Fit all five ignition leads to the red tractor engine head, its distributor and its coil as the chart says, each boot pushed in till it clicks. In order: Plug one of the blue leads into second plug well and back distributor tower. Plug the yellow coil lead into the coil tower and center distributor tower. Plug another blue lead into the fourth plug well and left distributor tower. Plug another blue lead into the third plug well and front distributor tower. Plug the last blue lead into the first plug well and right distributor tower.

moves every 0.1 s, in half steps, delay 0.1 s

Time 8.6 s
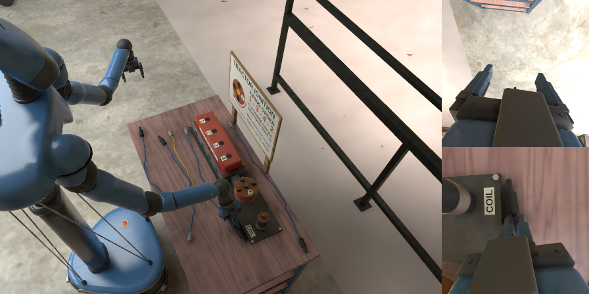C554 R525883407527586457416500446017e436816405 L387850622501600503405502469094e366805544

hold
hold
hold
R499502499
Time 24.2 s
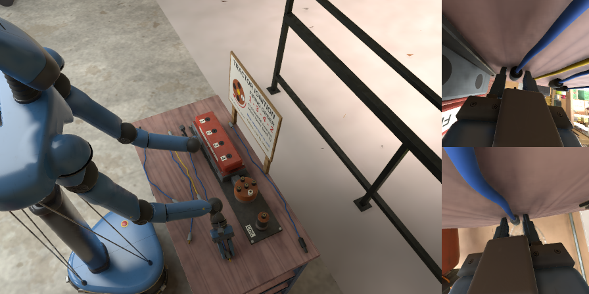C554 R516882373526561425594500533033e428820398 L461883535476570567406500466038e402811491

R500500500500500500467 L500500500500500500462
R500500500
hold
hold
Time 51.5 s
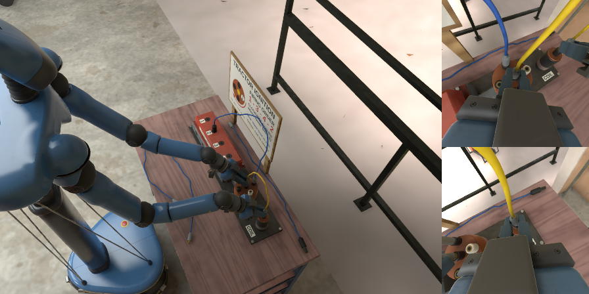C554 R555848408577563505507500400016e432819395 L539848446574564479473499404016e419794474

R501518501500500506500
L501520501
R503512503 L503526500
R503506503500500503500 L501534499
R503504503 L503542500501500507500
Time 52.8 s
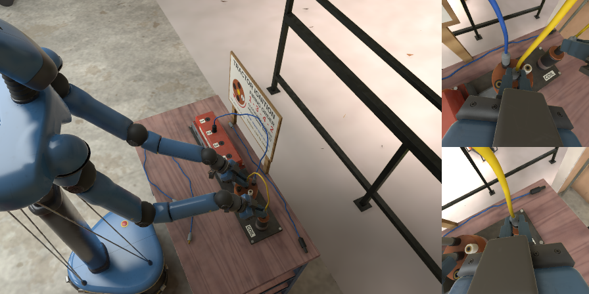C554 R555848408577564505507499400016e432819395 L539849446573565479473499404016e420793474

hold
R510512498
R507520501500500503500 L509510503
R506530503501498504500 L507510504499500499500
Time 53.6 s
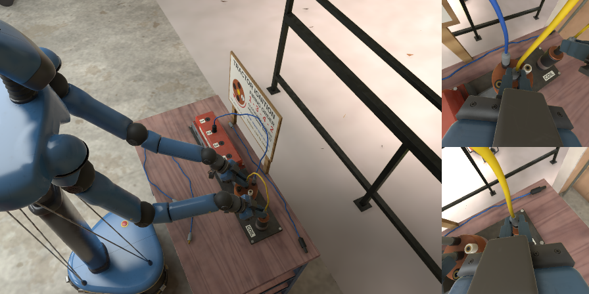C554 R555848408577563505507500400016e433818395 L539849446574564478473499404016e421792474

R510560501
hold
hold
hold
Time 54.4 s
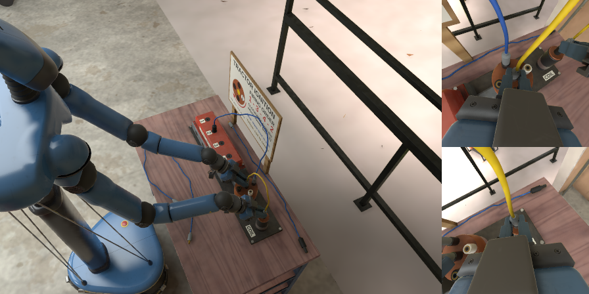C554 R555849408577564505507500400016e432819395 L539849446574564478473498404016e420794474

R506498503
hold
L504498504500500497500
hold
hold
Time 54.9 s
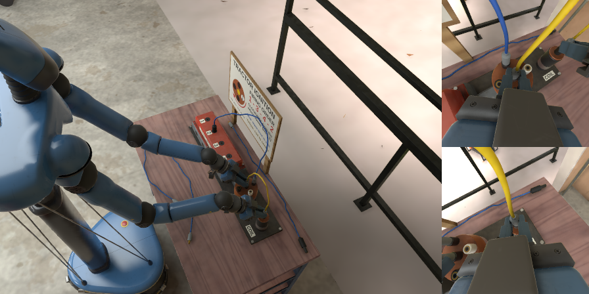C554 R555849408577564505507500400016e432819395 L539849446574564479473499404016e419795474

R504500504501500499510 L504502504501500499510
R504502504501500499509 L504504504501500499509
R500500503 L500500506
R494496503500498500500 L494496506
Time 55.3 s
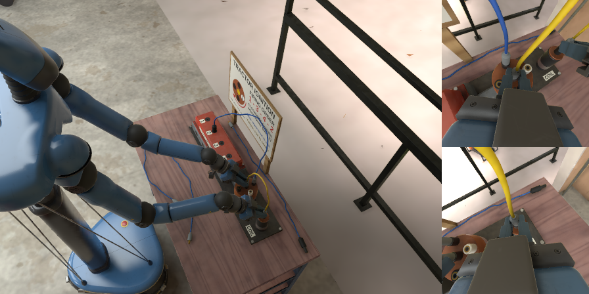C554 R555849408577564505507500400017e432819395 L539849446574564479473499404022e419794474

R482492502496496501500 L480492509503502503500
R472486500492492500500 L466486512507504504500
R465490502486486503500 L455486515511508506500
R463496506480482506500 L448488519516514510525
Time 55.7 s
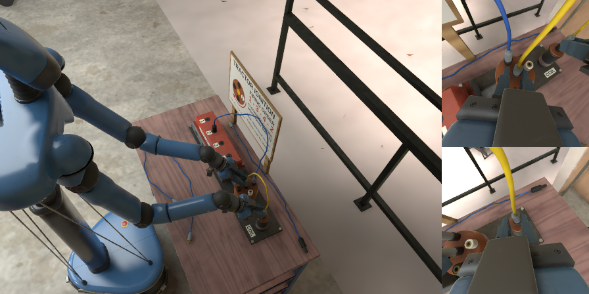C554 R552848409576564506510497401025e429820394 L535848448573566479472501404025e414800476

R466502509476478507500 L446494526517516514500
R468510510473476507520 L448500530519516515500
R468512513473476507500 L447504534521514515500
R463512514475476506500 L442502539521514515500
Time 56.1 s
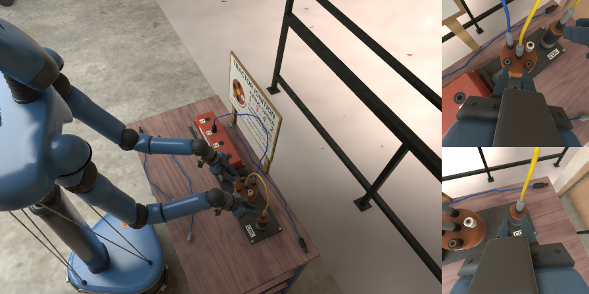C554 R544848410572569506526481406025e424822394 L523846454564574481461510409037e407807478

R458514515475476506500 L437502542521514515500
R455512517473478507500 L434502544521514515500
R452514517473478507500 L431504547523514517500
R451514519473476507500 L433506552523514517500
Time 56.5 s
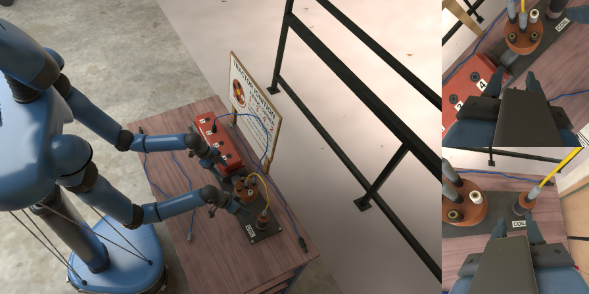C554 R535851414567574504544464418045e419823395 L510846462553584487449519416050e400812481

R448516522473476507500 L431506553523512517500
R446516523473478507500 L428506556523510517500
R445514522473478507500 L428508556523510517500
R442514522473476507500 L428508556523510517500
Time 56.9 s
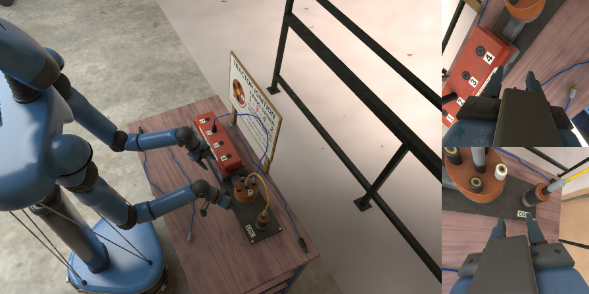C554 R524855418563578500560452436045e412825395 L494847474542591498439526425050e393816483

R439514525473476507500 L428508556520510517500
R439514525475478509500 L430508557520510517500
R438514523475478509500 L430510557521508518500
R438514523473476507500 L430510557521508518500
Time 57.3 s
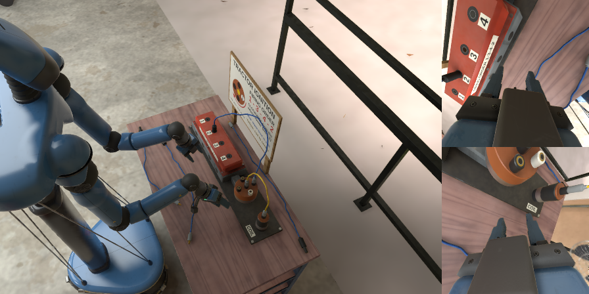C554 R511858423559581495572444459045e405826394 L478849486531595509430529435050e385820486

R437514525473476507500 L430510557521508515500
R437514525473478507500 L428510559521508515500
R438510523473478507500 L427512557521508518500
R438510523472476509500 L430512557521506518500
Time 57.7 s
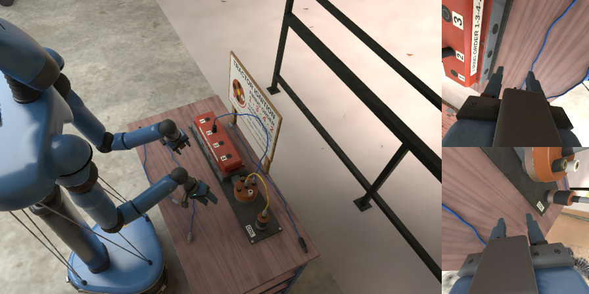C554 R496861429556582488580442485045e398826391 L462851499520595523423530444050e375823487

R438510523473476510500 L431512556521506518500
R439510522475478509500 L431512556520508520500
R441510520473478507500 L431512556521506521500
R444510520473478507500 L430512554523506520500
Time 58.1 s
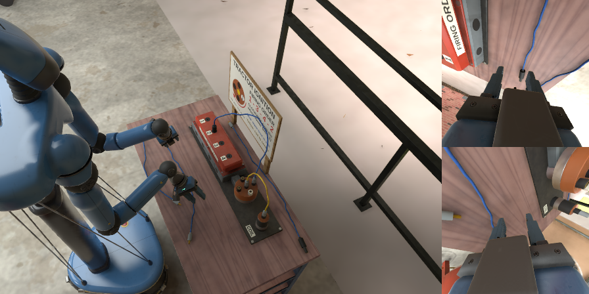C554 R483863434554582480584447511045e395826389 L446854511508593537416526453050e366825488

R446508517475478509500 L431514553523506520500
R448508516473476510500 L434514553521506521500
R451508516473476510500 L437514550521506521500
R455508515475478509500 L440514547520506520500
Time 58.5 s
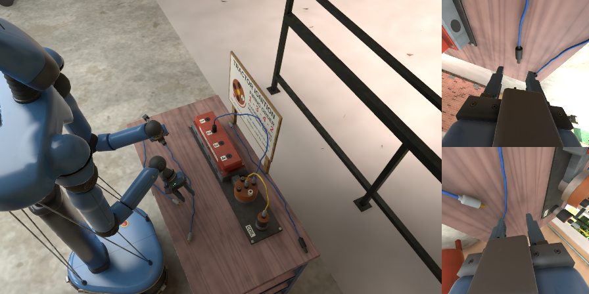C554 R470865438553580473583457537045e394826388 L431857523496586552410520461050e356826488

R459508513473478507500 L442514547520506522500
R463508512473478507500 L445514544520506522500
R468510510473478510500 L448514541519504521500
R473510507473478510500 L449516540517504520500
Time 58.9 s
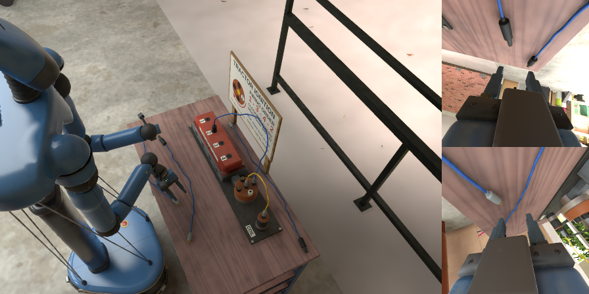C554 R461866441554577466577472558045e395826388 L418860534486575564406510468050e347826487

R480510506475478509500 L451522539514504517500
R486510503475478509500 L451530539511502511500
R490512499479480507500 L456534536507502507500
R496516499483484506500 L465536530
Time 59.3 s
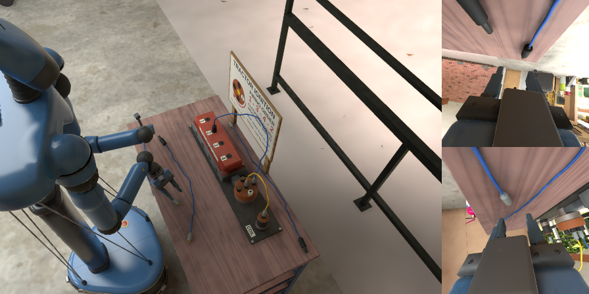C554 R456869442555573460566491574045e396826390 L407865543479566572404501471050e341826486

R500516497487490504500 L480530520
R503514497 L489524511
R503510497 L497514506
R501506499500500500500 L500506503
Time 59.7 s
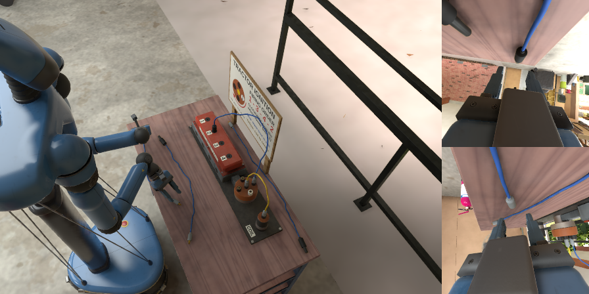C554 R456872441557571458560500580045e396826391 L401872548478565573404500471050e337825484

hold
hold
hold
R499504499500500500488 L499506499500498500488
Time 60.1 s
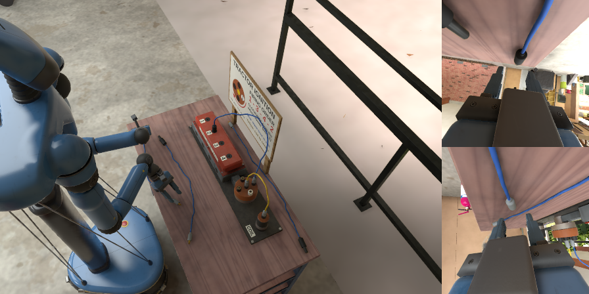C554 R456873441557571457560500580045e396826391 L401873548478565573404500471050e338825484

R500512497 L496512499
R500520494 L494518500
R499526493500498500500 L494524500
R499528496 L496526501
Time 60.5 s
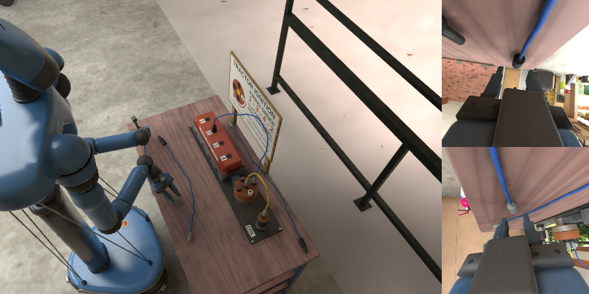C554 R456876440557571457560500580033e396826390 L400876548477564573404500470048e338825484

R500526497 L497526503
R501522499 L499522501
R501516499 L500516500
R500510500 L500510500
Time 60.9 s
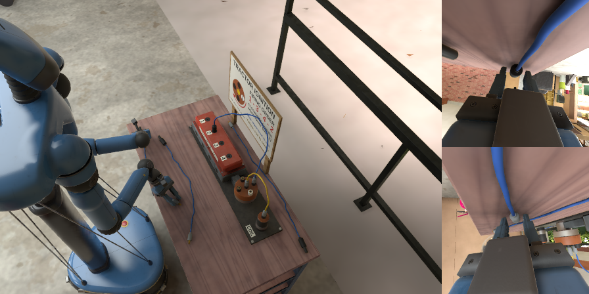C554 R456882440557570458559500580033e396826390 L400882548477564573404500470038e338825484

R500506500 L500506500
hold
L500502500500498500500
hold
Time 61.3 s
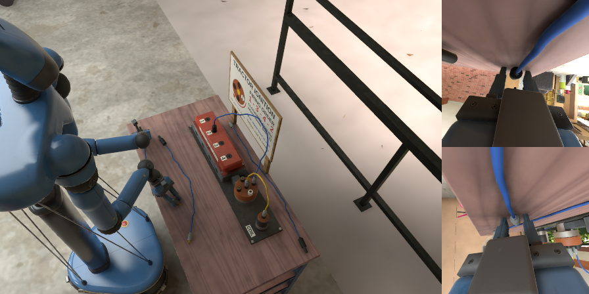C554 R456883440557570458559500580033e396826391 L400882549477564573404500470038e339825484

R500504500501500501467 L500504500500500500462
hold
hold
hold
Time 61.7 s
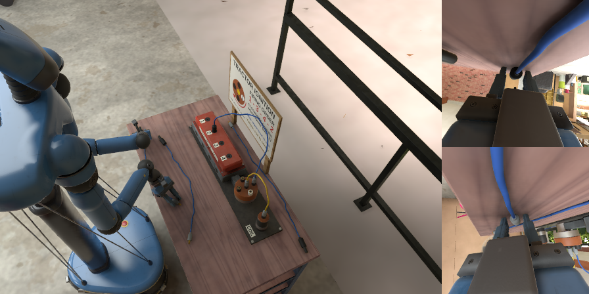C554 R456883440557571458559500580033e396826390 L400882549477564574405500470038e339825484

hold
hold
hold
hold
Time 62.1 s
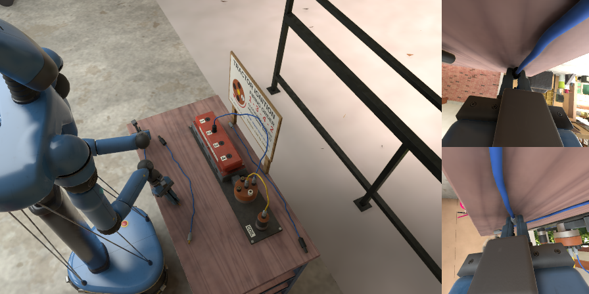C554 R456883440557571458559500580011e396826390 L399882548477564573405500470014e339825484

R501500501 L504500501
R501494501 L504494501
R501484501 L503482503
R501470499 L499470501
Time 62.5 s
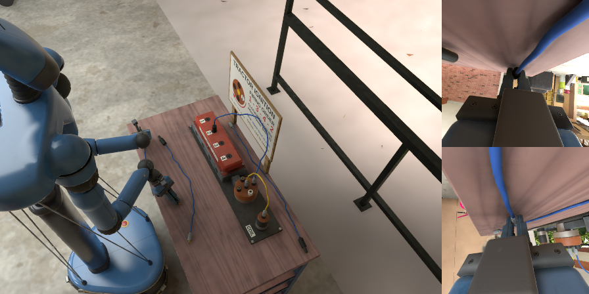C554 R456882440557571458559500581010e396826390 L400882548477564573405500470014e339826484

R500464497 L499464499
R499462499 L499462499
R500468500 L500468500
R501478501 L500478500
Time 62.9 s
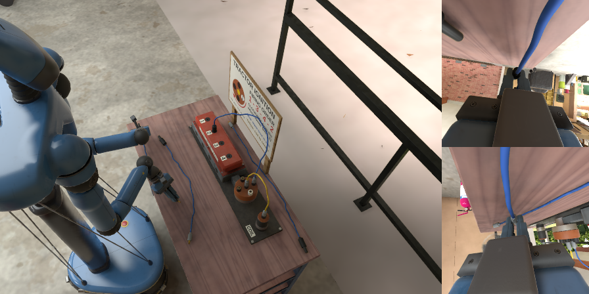C554 R456874440557571459559500581010e396826389 L400874548477564573405500470014e337825484

R501488501 L500488500
hold
R500498500
hold
hold
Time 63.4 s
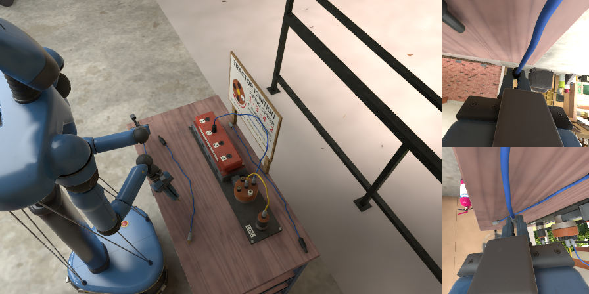C554 R456872440557571458559500580010e396826389 L400872548477564573405500470014e337825484

R500496500 L500494500
R500482500e501482501 L500480500e500482500
R500466500e501464501 L500466500e500464500
R500458500e501456501 L500460500e500456500
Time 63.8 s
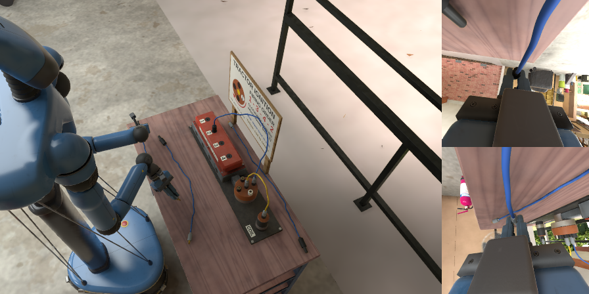C554 R456869440557571458559500580010e396825389 L400868548477564573405500470014e337824484

R499462499e500460500 L500462500e500460500
R499474499e500470500 L500474500e500470500
L500490500
hold
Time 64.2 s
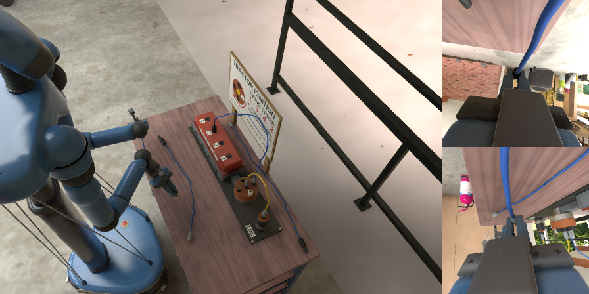C554 R456862440557571458559500580010e396816389 L400862548477564573405500470014e337815484

hold
hold
hold
R504494501501502499500 L501498499497500497500
R510490501504506499500 L503496497494498494500
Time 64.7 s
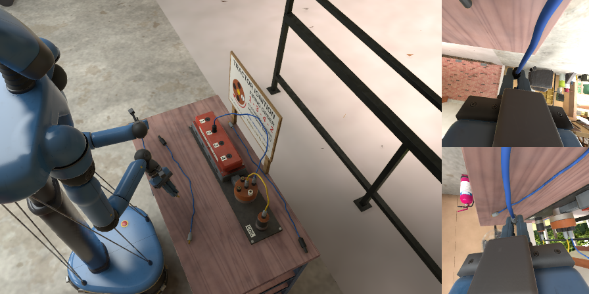C554 R456862440557571458559500580010e396816389 L400862549477564573405500470014e337815484

R517488500510512496500 L507492496491496492500
R523488500515518493500 L513490493486496489500
R525490503520522491500 L518488487481494485500
R528492503523524488500 L525486483481492482500
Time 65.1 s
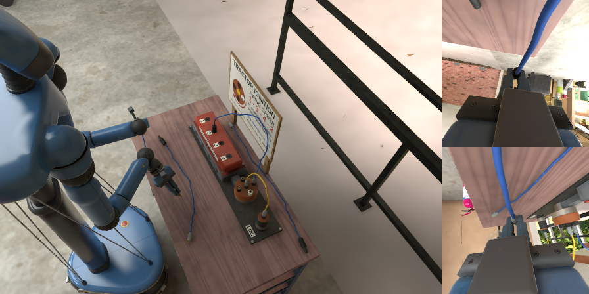C554 R460860440555572459566492575010e396816390 L402860547480571568405504468014e337815483

R531494503525526488500 L532484478481490482500
R534496505525526488500 L541484476481490482500
R535496507524526490500 L548484471480490483500
R538496507525526491500 L553484468479488482500
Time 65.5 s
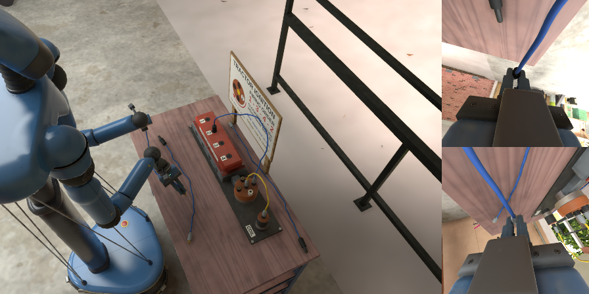C554 R466858441554575461578474557010e397816393 L409857543486582556409512460014e341816485

R543494508525526491500 L558484467481488482500
R545492508525526491500 L562484463481488482500
R545492508525526491500 L566482461480488483500
R547492509525526491500 L568482460481488485500
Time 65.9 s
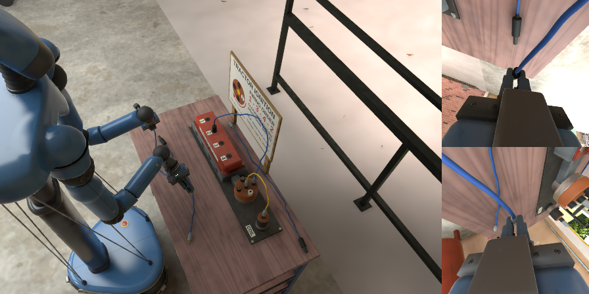C554 R476857442551579466585460534010e401816397 L422854535494590542415518450014e350816488

R550490509525526491500 L570482460481488485500
R552488509525526491500 L570482460481488485500
R551486511524526493500 L570482460483486486500
R551486511525528494500 L573482460481486487500
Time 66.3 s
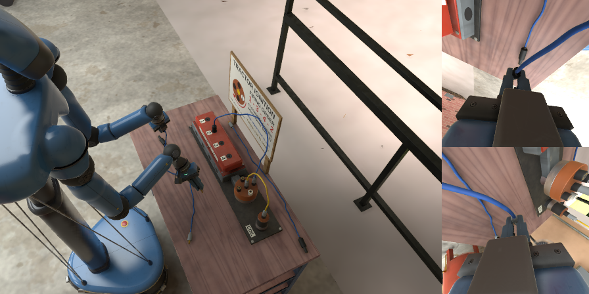C554 R487855444550582471586450507010e406815401 L437850527502596529423520439014e362816491

R552484509525528494500 L572484461481488487500
R552482509525528494500 L572484461484488487500
R551482511524528496500 L572482461483486489500
R551480511524528496500 L573482463483486489500
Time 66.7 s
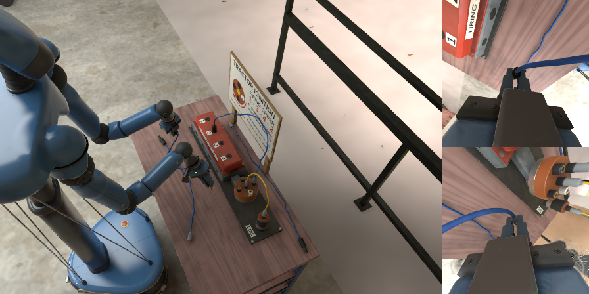C554 R499852447548585477582447478010e413813406 L453846518508598517431518430014e374813493

R551480511524528496500 L573482463483486489500
R548480511523528494500 L572484461483486489500
R545478511523528494500 L573484463482486490500
R544478509524528493500 L573484463482486490500
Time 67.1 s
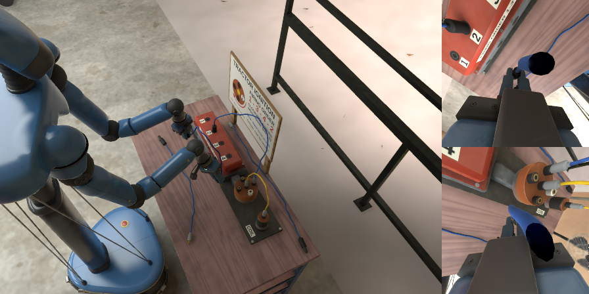C554 R510848449546587482573451452010e422810411 L470843509515599505441513420014e386809494

R543480508524528493500 L573484463483486489500
R540482508524528493500 L572484464483484489500
R538480510524526493500 L573484465482484490500
R535482507523526491500 L573486465481484487500
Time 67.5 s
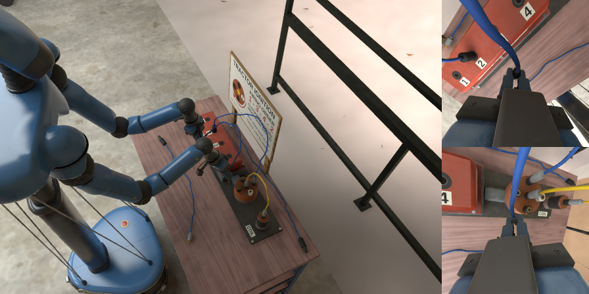C554 R520844452547587488557459429010e428807413 L486839501522597494452506413014e397804494

R533484507525526488500 L570488468483484486500
R530488507524526487500 L566488470481484485500
R526490505524524487500 L561490473483486483500
R521490507525522486500 L555492478484486482500
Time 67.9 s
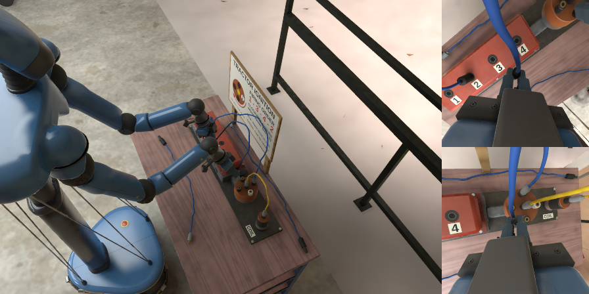C554 R528841453552585494538470412010e431806413 L503837494533593484463497407014e405798494

R518494507527522484500 L549496481487488479500
R516496504525522483500 L544500484491490477500
R514498503525520483500 L538504487497494475500
R511500503524516481500 L531506491503496475500
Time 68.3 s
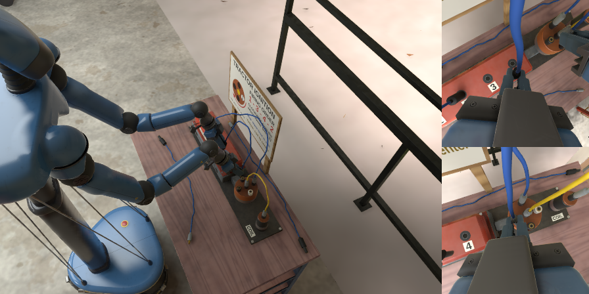C554 R532839454561579500519485403010e430807412 L514836490548585479471492405014e407797494

R509508503520512483500 L521512496505498480500
R506512500514510489500 L514516497506500486500
R503514500508506494500 L507518499503500491500
R501514501 L501516501501500496500
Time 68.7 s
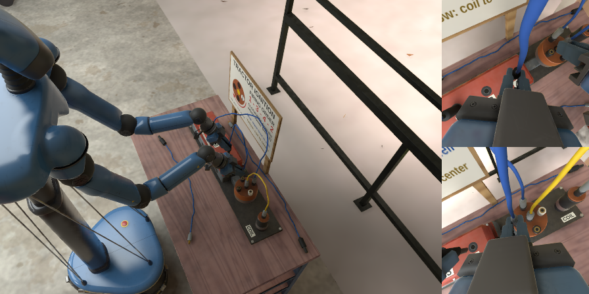C554 R534841455570571505508499400011e426809409 L520839488560578482472499404014e405799492

R500510500 L499510501
R500504500 L499506499
hold
hold
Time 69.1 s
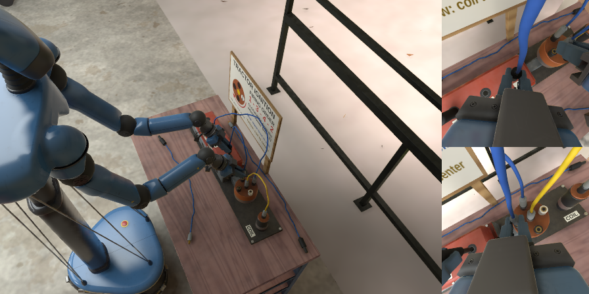C554 R535843455571571505507500400015e426809409 L520841488562577482472500404018e404799492

hold
hold
R500504500501500499500 L500502503
R499508499 L501504501
R499510499 L500506500499500499500
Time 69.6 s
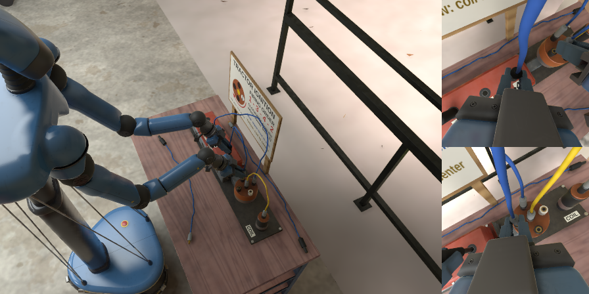C554 R535844455571570506507501400016e426809409 L520842488562577482472500404021e404799492

R499510499 L499508499
R500512500 L500512500
R500512500 L500510500
R500514500501500501500 L500510500
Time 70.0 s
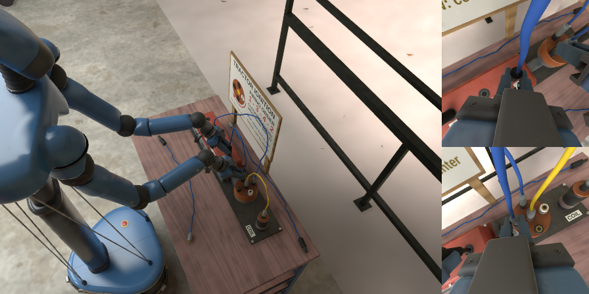C554 R534846455571570506507501400016e425809409 L520844488562576482472500404021e404799492

R503520500500500503500 L500512500500500503500
R503522500 L503512500
R503526500499500504500 L503512500
hold
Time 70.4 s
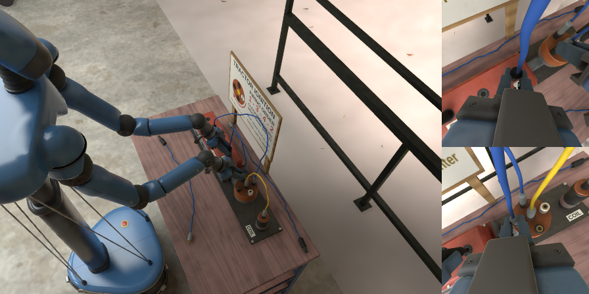C554 R534847455571570506507501400016e426809409 L520846488562576482472500404021e405799492

hold
L503504500
hold
R503520500
R503526500 L504504501
R501534499500500506500
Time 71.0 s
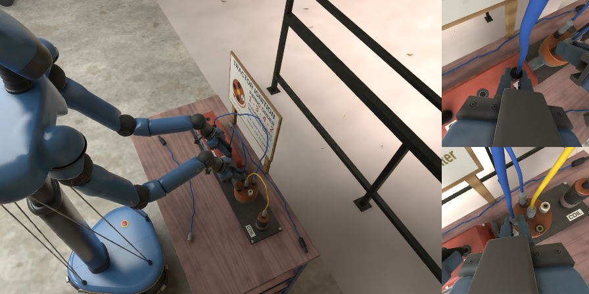C554 R534848455571570505507501400016e426809409 L520846488562576482472500404021e405799492

R503542500500500508500 L506504503
R503550500
R504552499499500510500 L507504504
R504556499
